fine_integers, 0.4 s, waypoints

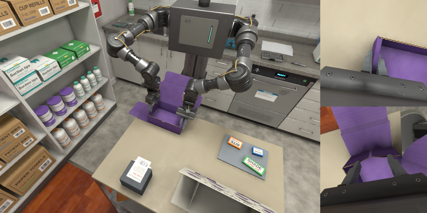R 438 -164 84, -2 0 -100, -99 12 2, 68. L 506 54 40, 48 -5 -88, -11 -99 0, 9. Base. Camera 1163 140 895, -65 -23 -72, -34 94 1
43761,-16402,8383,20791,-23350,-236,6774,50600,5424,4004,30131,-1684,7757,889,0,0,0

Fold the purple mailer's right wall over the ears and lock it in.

43677,-16556,7212,20903,-23285,-223,7012,50929,5298,2620,30099,-1733,7824,0,3,0,3
